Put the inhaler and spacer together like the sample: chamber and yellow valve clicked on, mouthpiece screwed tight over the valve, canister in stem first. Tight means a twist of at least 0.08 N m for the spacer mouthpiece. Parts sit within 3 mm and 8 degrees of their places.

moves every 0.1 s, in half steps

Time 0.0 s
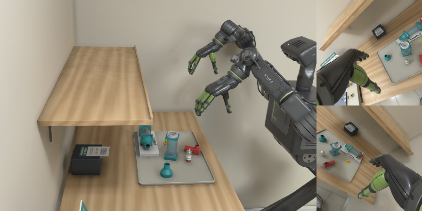C522 R559610637501600500401501486096t515488623i521606624m504606625r487607622l472604602e617582707 L558618540500600501599499514096t515512623i521394624m504394625r487393622l472396602e624604489

R503498501 L503498501
B501504503
B504515510
B508530519
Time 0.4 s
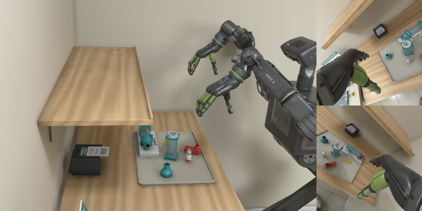C522 R558611633501600499401500484096t515488623i521606624m504606625r487607622l472604602e615582704 L559617536500600500599500516096t515512623i521394624m504394625r487393622l472396602e625604486

B511543527
B513552533
B513556536
B513555536
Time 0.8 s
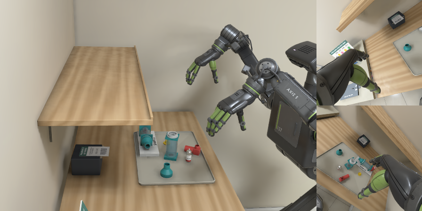C522 R555610601501600500403501475096t515488623i521606624m504606625r487607622l472604602e604582677 L563618504500600501597499524096t515512623i521394624m504394625r487393622l472396602e635604460

B512549533
B510540527
B507528518
B503513508
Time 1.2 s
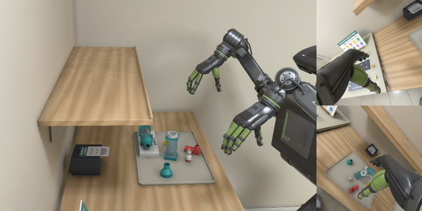C522 R554610572501600501406501467096t515488623i521606624m504606625r487607622l472604602e597582654 L571618476500600502595499532096t515512623i521394624m504394625r487393622l472396602e645604440

hold
hold
hold
hold
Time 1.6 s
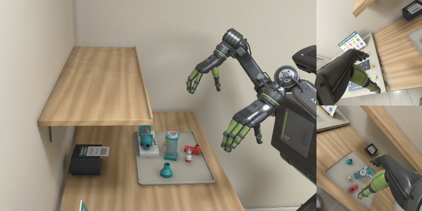C522 R554610575501600500405500468096t515488623i521606624m504606625r487607622l472604602e597582654 L571617479500600500595500532096t515512623i521394624m504394625r487393622l472396602e645604440

hold
hold
hold
hold
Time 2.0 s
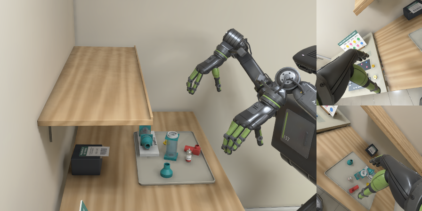C522 R554610573501600500405501467096t515488623i521606624m504606625r487607622l472604602e597582653 L571618477500600501595499532096t515512623i521394624m504394625r487393622l472396602e646604440

R505500516501504502500 L501506530506502503500t500497501i500503501m500504500r500504500l500502501
R508502530503510501500 L498518557515504505500t500496501i500505501m500505500r500505500l500503502
R510506545503516501500 L494532585523506508500t500495501m500505500r500505500
R513508557505520501500 L488540602527506510500t500496501m500502500l500502501
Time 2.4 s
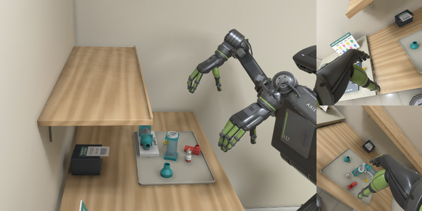C522 R555612580500600502403501476096t515488623i521606624m504606625r487607622l472604602e599583656 L569623491496599514596500529093t515507624i521399625m504399625r488398622l472398604e643606440

R515508565506522503500 L482544612528506509500t500491502i500505501m500503500e463518512
R515510570507522500500 L479548612530508508500t499500500i500501500m500501500e461522513
R514510573507524500500 L475550609533508509500t500501500i500499500e456530516
R515510574507526500500 L470552608533508509500t500504499e451538519
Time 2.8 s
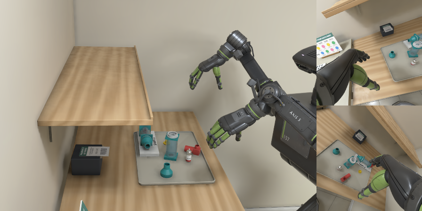C522 R558614596500600507400500493096t515488623i521606624m504606625r487607622l472604602e604587664 L564634516491593536597500524091t515506625i521400626m504400625r488399622l472399604e634611443

R516510576507528500500 L464554606533508509500i500499500l500501500e447542524
R517512581509528499500 L460558602533506509500
R517512585511528498500e538518533 L455558598532506507500l500500501
R516514588511530498500e550512531 L449560595532508507500l500499500
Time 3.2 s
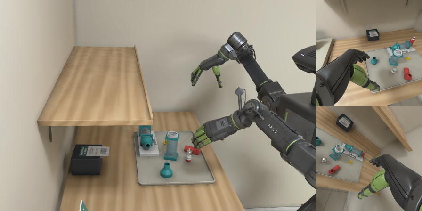C522 R561617614502599513401500514096t515488623i521606624m504606625r487607622l472604602e609593671 L554646540490582557598499519092t515507624i521400626m504400625r488399622l472400604e622621449

R520512590509532499500e555512531 L441562590532506507500
R521512592511534498500e554514529 L435564584529506506500
R517512594511534498500e552516525 L429566576526506506500
R517514594510532497500e552518523 L423566566525504507500
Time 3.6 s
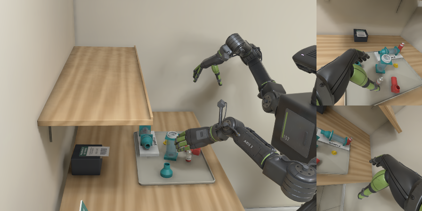C522 R565621635507598518408500538096t515488623i521606624m504606625r487607622l472604602e621597678 L540659558490567573599500513092t515507624i521400626m504400625r488399622l472399604e611637460

R518512582510528497500e551510517 L426560552521502504500
R515508570508524498500e549500509 L434552538515502503500
R512504549506518499500e537496504 L451540526509502504500
R508502530504512500500e523496500 L466530517505500504500
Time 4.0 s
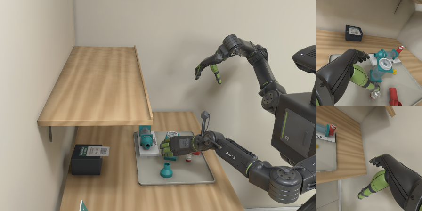C522 R567623649512597520415499552096t515488623i521606624m504606625r487607622l472604602e631598681 L528669568491559580599500511092t515507624i521400626m504400625r488399622l472399604e606647471

R505500513 L482516508
R504498502502502499500 L494506501500498500500
L500498496
hold
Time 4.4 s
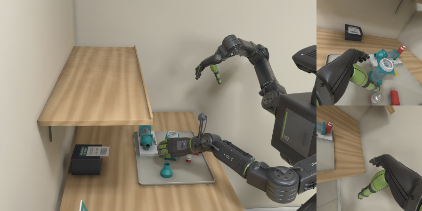C522 R567623650513597521416500554096t515488623i521606624m504606625r487607622l472604602e632598680 L526671568490559580599500512092t515507624i521400626m504400625r488399622l472399604e605649473

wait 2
R502496496 L501496497
R502494496 L502496496
L502496496
hold
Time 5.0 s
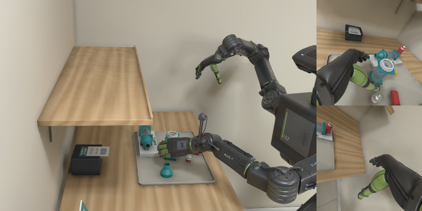C522 R568623650513597521416499554096t515488623i521606624m504606625r487607622l472604602e632597680 L526671568490559580599500512092t515507624i521400626m504400625r488399622l472399604e605648473

hold
L499510519t500488500i500511500m500512500r500512500l500507503
L499522538502502499500
L499524549t500489500i500510500m500512500r500512500l500507503
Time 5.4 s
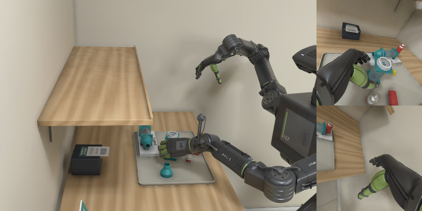C522 R568623650513597521416499554096t515488623i521606624m504606625r487607622l472604602e632597680 L526674573491559581599500511071t515496625i521410626m504410625r488409622l472406607e604650476

L498516548t500490500i500510500m500512500r500512500l501509503
L497506539t500489500i500510500m500512500r500512500l501518502
L499498526t500490500i500510500m500512500r500512500
L500496512t500491500i500511500m500512500r500512500l500511500
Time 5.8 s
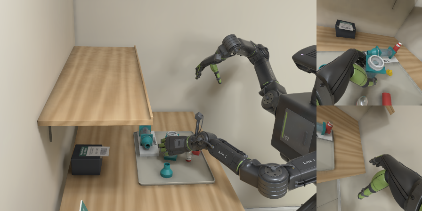C522 R568623650513597521416499554096t515488623i521606624m504606625r487607622l472604602e632597680 L525675581491558581599500511048t515485625i521421626m504424625r488423622l473423609e601652484

L502498503t500491500i500513500m500512500r500512500l500510500
Lt500503500i500514500m500499500r500512500l500511500
Lt500492499i500505499m500503499r500503500l500504500
Lt502469493i499512496m500507497
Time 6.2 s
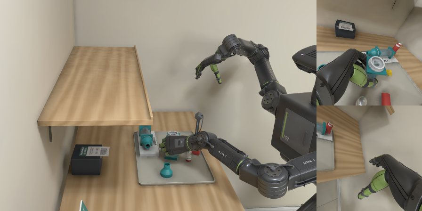C522 R568623650513597521416499554096t515488623i521606624m504606625r487607622l472604602e632597680 L525675581491558581599500511045t515488625i521429626m504427626r488434622l473432610e601653484

Lt505450482i499520492m500513495
Lt505449479i499525491m500514495r500503499
L502500499t505449478i499530490m501519494r501509497l500502500
Lt504451479i499532489m501520494l500504500
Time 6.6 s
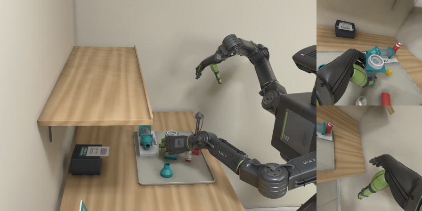C522 R568623650513597521416499554096t515488623i521606624m504606625r487607622l472604602e632597680 L525675581491558581599500511041t517482624i520426626m504426625r487432622l473431610e601653484

hold
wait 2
Rm500499500
Ri498500500m500485500r500492501l500499501
Ri496500500m500453485r500462496l502480507
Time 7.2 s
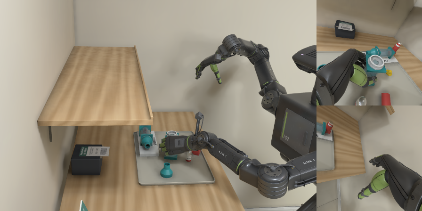C522 R568623650513597521416499554096t515488623i521606624m504606625r487607622l472604602e632597680 L525675581491558581599500511041t517483625i520427626m503427625r488433621l473434610e601653484

Ri495500500m501444465r502437471l505448499
Rm502456453r502445450l507437472 Lt502450478i500530490r500507498
Ri498500500m502481463r502471450l505456452
Rr501494474l502485459
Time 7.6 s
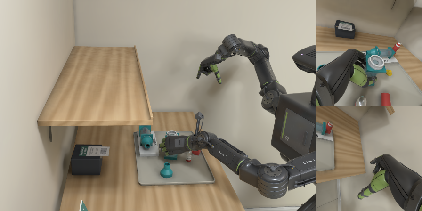C522 R568623650513597521416499554072t515488623i516604624m506545581r490540577l479539580e632597680 L525675581491558581599500511041t516483625i520427626m503427625r487433621l473434610e601653484

Rm501499493l500500480
Rr501500498
R494506501498494501500t500511501i499489501r500501496l501500498e502514508 L496488498500502500500
R482522508497484502500e508528514 L486466499500506500500e492464507
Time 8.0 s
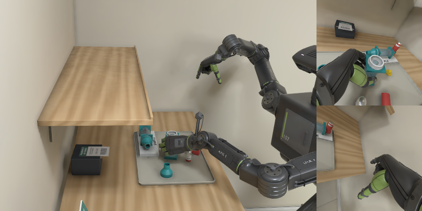C522 R567623650512597521415500552069t515490624i515603625m506544574r490540568l479539560e632598681 L525675581491559581599500510041t516483625i520427626m503427626r487433621l473434610e601652484

R463546508495470503500t500513501i500487501r500500498e513536518 L480450502501512502500e488450511
R444570500490454503500t500512500i500487500e505556525 L484448505501516502500
R431582485489446504500t500513500i500487500e486574527 L494454506501516502500
R424586468489444504500t500513500i500488500e467570519 L511460507500516500500
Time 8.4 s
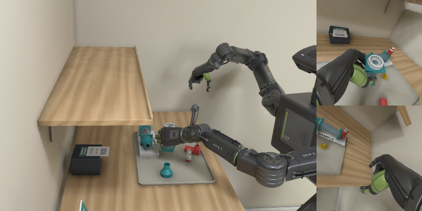C522 R558635650506598518405501530046t515504624i515587625m506544574r490540566l479539560e632609685 L521666582498558581600501502041t516483625i520427626m503427626r487433621l473434610e599643487

R422584453488446503500t500512500i500488500 L528466509500514500500
R425580442488448503500t500511500i500488500 L543472510501512502500
R429576433489452502500t500509500i500495500 L554478513501510502500
R431574425490456499500t500508500i500495500 L565482516501508502500
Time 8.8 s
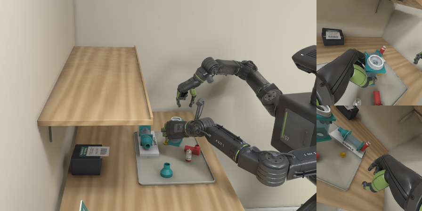C522 R539655638500600509401501487023t515520624i515572625m507544574r490540566l479539560e620622686 L530660585506558581600502491041t516483625i520427626m503427626r487433621l473434610e600641484

R433572421490460499500t500500499i500496500 L571486514500506500500
R437568419490464499500t501505499i501489498m500500498r500500498l500500498 L576492516500506500500t502450478r501507498e508494477
R446560423493468500500t500501500i500498500m499500500r500500499l500501500 L574498515e506498483
R457552430495474499500t501509499i501494499m500500499r500500498l500500499e438564462 L568504514501502502500e506510487
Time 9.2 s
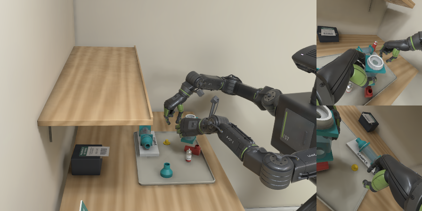C522 R525671621500600502408501460015t515525624i516565624m506544573r490540565l479539559e601642680 L545658589509558581599502488041t515483624i520427626m503427626r487433621l473434610e601641479

R468542445496482500500t500500501i500502500m500500501r500500501l500500501e460544470 L556514509
R480534461497488502500i499503500m500500501 L541520506
R492524479498494501500 L523518503500502500500
R498510492i499503501 L510510501
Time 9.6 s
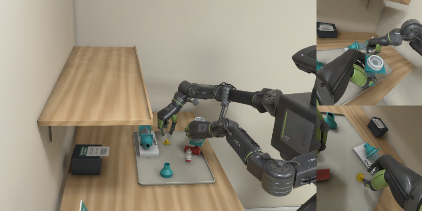C522 R520679612501600500413501451015t515525625i515568625m506544574r490540566l479539559e595649675 L553662590509558581599503487041t515483624i520427626m503427626r487433622l473434610e602645477

R501500497500500500500
L503498498
hold
R504502500t499506500i500494500 L503500498497498499500
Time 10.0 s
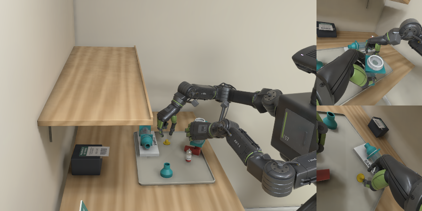C522 R520679612501600500413501451016t515525625i515569626m506544574r490540566l479539559e594649674 L554663590509558581599503487041t515483624i520427626m503427626r487433622l473434610e603645477

R506514499500502500500 L502504499495494499500
R506524499502502499500t500506500 L502510499495494499500
R505528497503502501500t500506500i500494500 L503516498
R505524497t501505500i501494500 L503522498498500501500
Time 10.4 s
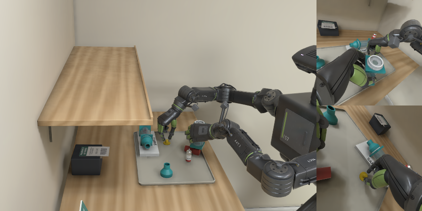C522 R521685612501600501412501452005t515532625i515562626m506544574r490540566l479539559e595650675 L554666590507561579599501490041t515483624i520427626m503427626r487433622l473434610e602646478

R503518498t500505500i501494500 L503526498
R502510499i501495500 L502528499
Rt501507498i501493498r500500499 L502536499
Rt501513495i502487495m500500497r500500497l501500497 L502546499t501451479m501520493
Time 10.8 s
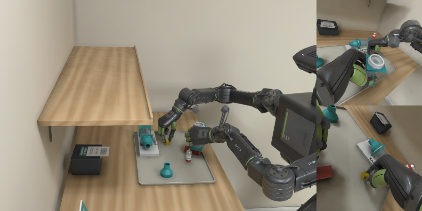C522 R521687612501600501412501452002t515534625i516559626m506544574r490540566l479539559e596650675 L554669590506559580599504489041t518482624i521426626m504427626r487433621l473434610e603650478

R500502500t502518493i503482492 L502556499t504450478i499531489m501518494r501506498
Ri503483493m500500497r500500497 L503558501e503522505
Rt502519493i503483493m500500497r500500497l501500497
Rm500500497r500500497 L500528500
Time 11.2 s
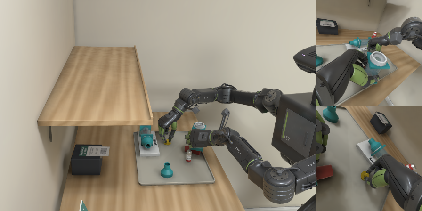C522 R521687612501600501412501452001t515535624i516558625m506544570r490540562l479539556e596650675 L554671590506559580599505489040t525482624i521427626m505429624r488435620l473434610e603652478

Rt502518494m500500497r500500497 L502506499
Rm500500497r500500497l500500498 L500486500
L503468501
Rm500500497r500501498l500501498 L504464500
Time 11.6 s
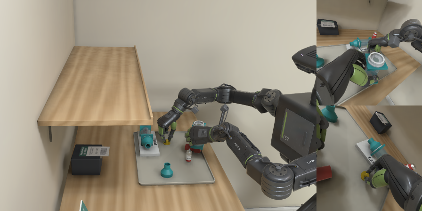C522 R521687612501600501412501452001t515535624i516558625m506544567r491540559l479539553e596650675 L553668590507561579599502489040t522482624i519426626m504428625r488436620l473434610e603649478

L503476498
Rm500500497r499501498
Lt500450478r500503500
Rt503518494m500501498r499501499l500501499
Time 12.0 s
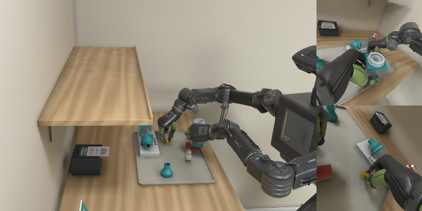C522 R521687612501600501412501452001t515535624i516558625m506544564r490540557l479540552e596650675 L554666590507561579599502489040t522482624i519426626m504428625r488436621l473434610e602647478

hold
Lr500504499
Ri503483494r500502499l500501499
L503496498
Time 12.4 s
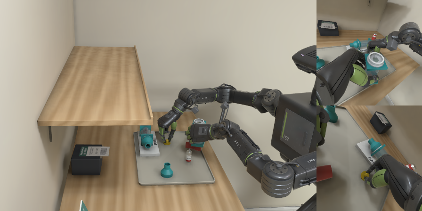C522 R521687612501600501412501452002t515535624i517558626m506545563r490542556l478542551e596650675 L554666590507561579599502489040t523482624i519426626m504428625r487437621l473434610e602647478

hold
L502496499
hold
hold
R505470497 L509496495
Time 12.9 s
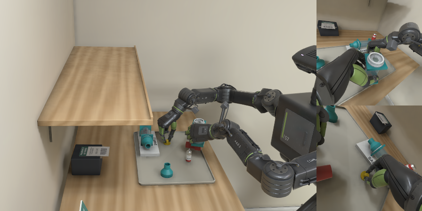C522 R521687612501600501412501452002t516535624i517558626m506545563r490543556l478542551e596650675 L554665590507561579599502489040t523482624i519426626m504428625r487437621l473434610e602647478

R511438491500498500500 L520494486501502502500
R523410475500496500500 L538494466499506503500e516494460
R538402457500492500500 L556496449499512503500t501450478m501517494e528492440
R547404438500490500500 L563500433499516503500e539490424
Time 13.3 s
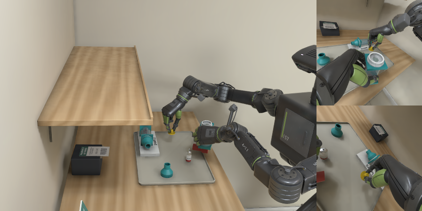C522 R526668606500600501414501448001t516535624i517558626m506545563r490543556l478542551e592648673 L563665582511561578599504484040t524482624i519426626m504429625r487437621l473434610e606646470

R554416425500488500500 L562506423499520503500e548482419
R556428414500486500500 L549508421498524504500e550466423
R557436407500486500500 L535508422497526502500
R555444403502486499500 L517506425497526502500
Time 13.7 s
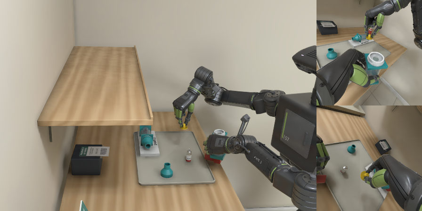C522 R538653587500600501420501440001t516535624i517558626m506545563r490543556l478542551e580648662 L572667565522563574594505467039t525482624i519427625m504429625r487438620l473434610e617640453

R553448400502486499500e437474423 L498504429498526501500
R551456396500486500500e446462427 L481502435499528503500
R546462397500486500500e454448429 L470502441498528504500
R541470402500488500500t504518494i502482493e461456428 L462502450498526504500
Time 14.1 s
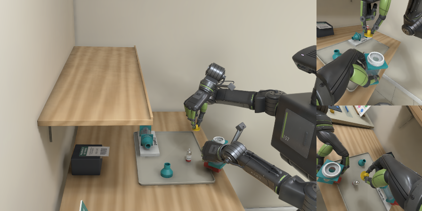C522 R548645565500600502426501432001t516535624i517558626m506545563r490543556l478542551e568640646 L567668551535565568586506450039t525482624i519426625m504429625r487439620l473434610e622644449

R535478413499490498500 L455502459498524504500
R529488423497492499500 L451502468498522504500t497451479
R523498431498492501500 L453504474497520502500
R517508446500494500500 L458506483497514502500
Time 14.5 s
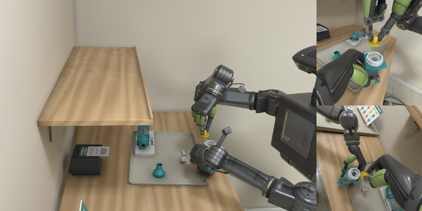C522 R553643550500600501430501428001t517536624i518559626m506545563r490543556l478542551e563635631 L559669545543566562578507438039t526482624i519426625m504430625r488440620l473434610e617649455

R512516461500496500500 L465508488498510504500
R508520477 L480508493498506504500t496451479
R504518491 L491510496
R503510498
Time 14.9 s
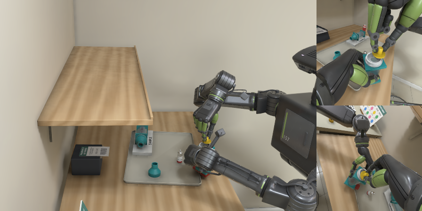C522 R555647544500600502432501427001t517536624i518559626m506545563r490543556l478542551e562637626 L554669543546566560575508434039t526482624i519427625m504430625r488440620l473434610e613650459

L498508501
Lt495450479i501531490
hold
hold
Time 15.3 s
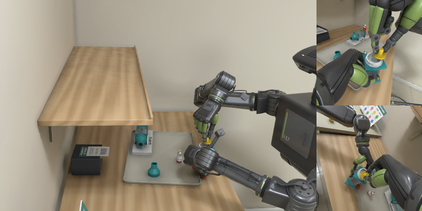C522 R555647544500600501432501427001t517536624i518559626m506545563r490543556l478542551e562637627 L553669543546566560575508434039t526482624i520427626m504430625r488440620l473434610e613650460

hold
R501498502
R499500503
hold
R501498502 Lt494450479
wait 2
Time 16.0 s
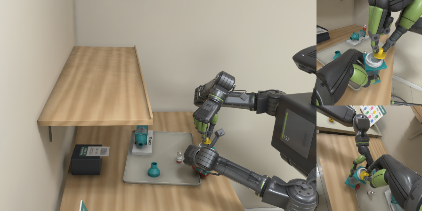C522 R555647545500600501432501427001t517536624i518559626m506545563r490543556l478542551e562637627 L553669543546566560575508434039t525482624i520427626m504430625r488440620l473434610e613650460

R500472500 L500484500498500501500
R494448501500498500500e499462494 L495462499498502501500e499492503
R477436500498496501500e501448502 L476452502495506507500e476464523
R461444500498494501500 L461464504490510510500m501518492r501504499e462452543
